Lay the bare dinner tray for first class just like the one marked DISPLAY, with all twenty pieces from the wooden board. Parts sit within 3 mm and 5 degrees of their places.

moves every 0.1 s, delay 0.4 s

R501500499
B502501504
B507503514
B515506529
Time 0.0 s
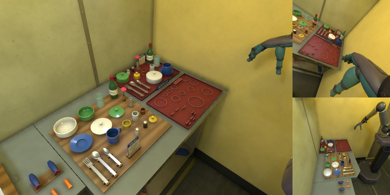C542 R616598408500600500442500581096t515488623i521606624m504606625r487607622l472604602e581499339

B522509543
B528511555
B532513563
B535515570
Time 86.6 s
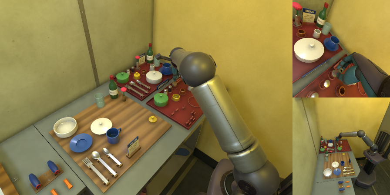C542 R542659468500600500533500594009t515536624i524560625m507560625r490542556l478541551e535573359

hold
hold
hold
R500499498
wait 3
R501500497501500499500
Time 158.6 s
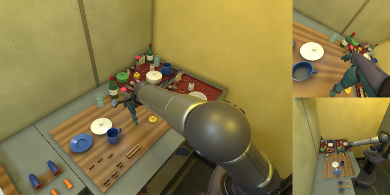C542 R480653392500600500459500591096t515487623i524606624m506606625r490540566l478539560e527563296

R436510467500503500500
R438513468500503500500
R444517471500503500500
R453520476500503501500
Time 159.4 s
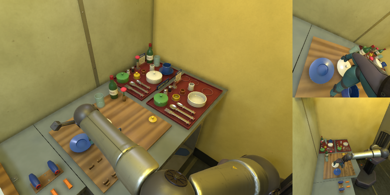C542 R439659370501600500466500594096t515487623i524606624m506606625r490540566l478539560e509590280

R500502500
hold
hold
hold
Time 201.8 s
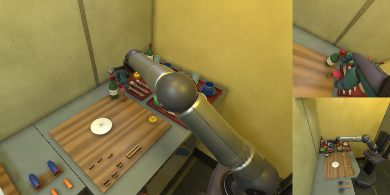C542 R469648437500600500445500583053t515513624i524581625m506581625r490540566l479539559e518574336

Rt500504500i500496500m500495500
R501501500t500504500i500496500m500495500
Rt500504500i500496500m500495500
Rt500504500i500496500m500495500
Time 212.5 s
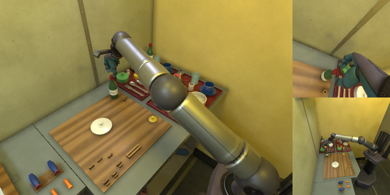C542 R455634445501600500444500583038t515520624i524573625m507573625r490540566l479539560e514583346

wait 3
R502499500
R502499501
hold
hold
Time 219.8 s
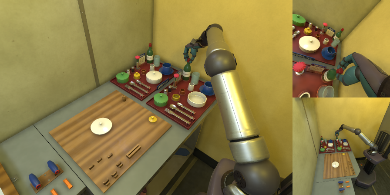C542 R562641490500600501448499585011t515533624i524560625m507558625r490543556l478541551e561582382

R501499498t500512496i499494498m499494497
Rt500501500i500499500m500499500
Rt500498500i500502500m500502500
Rt500496500i500504500m500504500
Rt500491500i500510500m500512500r500499502l500499501
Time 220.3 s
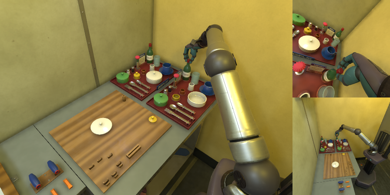C542 R563642490500600501448499585011t515533624i524560625m507558625r490543556l478541551e561583382

Rt500492500i500511500m500513499r500497503l501497503
Rt500495500i499505500m500507500r500498506l501498505
R500499499t500499500m500501500r500499504
R500496498l500500502
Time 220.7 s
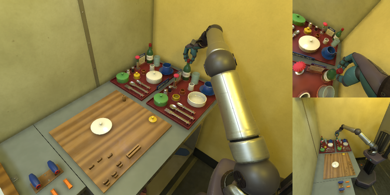C542 R563642490500600501448499585018t515529624i524564625m507562626r490543556l478541551e561582382

R499489498i500499500r500500502l500500502
R494481493500499500500
R485474486r500500502
R474474476500498500500r500500502l501500502
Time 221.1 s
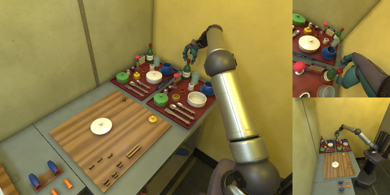C542 R563642490500600501448499585033t515523624i524571625m507571625r490540561l479539556e561582382

R462480466500497500500r500500502e474473468
R453488458500496500500r500500502e470471462
R448496454500496500500l500500501e470472458
R446501452500496500500e473474457
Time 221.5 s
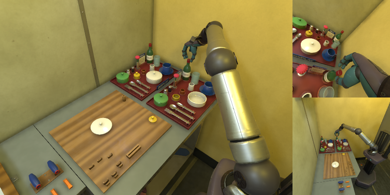C542 R560637488500600501447499585032t515523624i524570625m507571625r490540563l478539558e560580380

R446506452500496500500
R446508452500496500500
R446510452499496500500
R446512452499496500500
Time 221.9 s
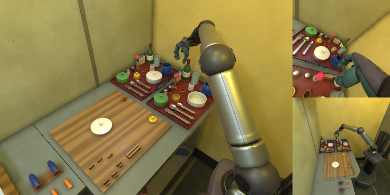C542 R543633474500600501444499583032t515523624i524570625m507571625r490540566l479539560e549569366

R446513452499496500500
R447514452500496500500e485490465
R447514452500495500500
R447515452500495500500
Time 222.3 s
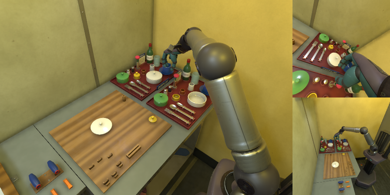C542 R528636460500600501441499580032t515523624i524570625m507571625r490540566l479539560e545564356

R447515453500496500500
R447516453499496500500
R447516453499496500500
R447516453500496500500e484502474
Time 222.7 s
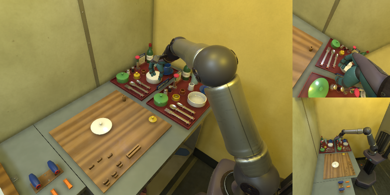C542 R510641445500600501437499577032t515523624i524570625m507571625r490540566l479539560e540560344

R447516454500496500500e482504474
R447516454500496500500e481505475
R447516454500496500500e481507476
R447517454500496501500e481509476
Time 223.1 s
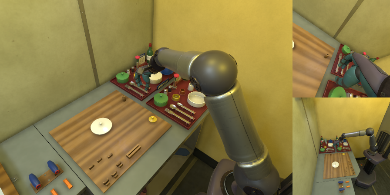C542 R493646431500600500433500575032t515523624i524570625m507571625r490540566l479539560e537559335

R447517454500496501500e479511476
R448517454500496501500
R448516454500496500500
R451516456499496500500
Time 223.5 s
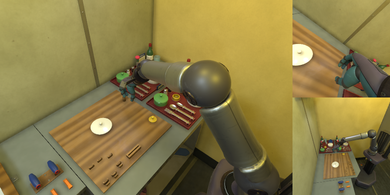C542 R474652414500600501430500571032t515523624i524570625m507571625r490540566l479539560e529561325

R456515461499496500500
R466513469
R476511478
R486509487500499501500
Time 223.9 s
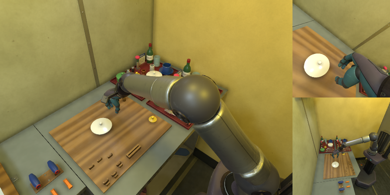C542 R459657401500600500427500569032t515523624i524570625m507571625r490540566l479539560e524564319

R493505494
hold
hold
hold
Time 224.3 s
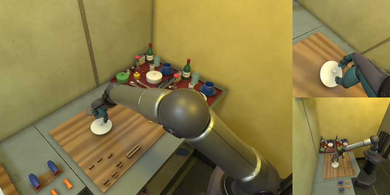C542 R448661391500600500425500566032t515523624i524570625m507571625r490540566l479539560e519568314

hold
hold
hold
R502500502
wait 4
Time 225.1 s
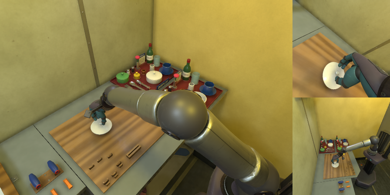C542 R447662390500600500425500566032t515523624i524570625m507571625r490540566l479539560e518569313

R501505500t500505500i500495500m500495500
R500511500
R501514500t500505500i500495500m500495500
R501514500t500505500i500495500m500495500
Rt500504500i500495500m500495500
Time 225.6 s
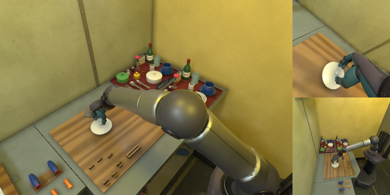C542 R447662391500600500425500566032t515523624i524570625m507571625r490540566l479539560e518569314

Rt500504500i500495500m500494500
Rt500505500i500495500m500494500
Rt500505500i500495500m500494500
Rt499500500i500495500m500494500
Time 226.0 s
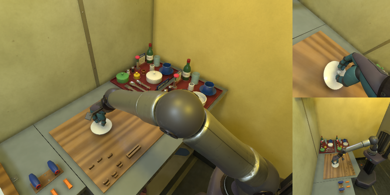C542 R447666391500600500425500566020t515529625i524564625m507564626r490540566l479539560e517570315

Rt500502499i500499499m500499499
R501500500t500507498i499498499m499498498l500500499
Rt501513496i499497498m499497497r500500497l500500498
Rt501514495i499494498m499495497l501500497
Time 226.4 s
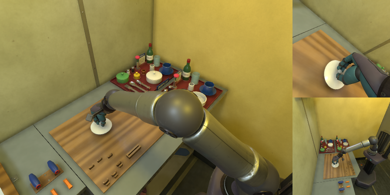C542 R447667391500600500425500566009t515534625i524558626m507557626r490540566l479539560e517570316

R501498500t501512496m500495498r500500497
R502493501r500500497l501501497
R505487502i498493498
R515480506r499500497l500500498e510491496
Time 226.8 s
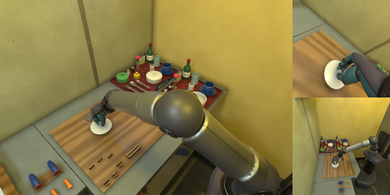C542 R447668391500600500425500566006t515536624i524558625m506556625r490540564l479539558e517570316

R528475510r499500497l500500498e518484500
R543474516
R555477520r500501498l500501498
R563482523
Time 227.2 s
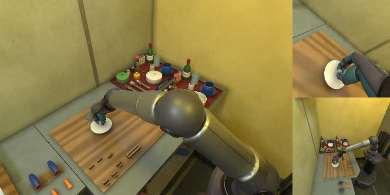C542 R447666391500600500425500566005t515536624i524557626m506555625r491540561l479540555e517570315

R566485524500499499500
R568488525r500501499l500501499
R568489525
R569490525
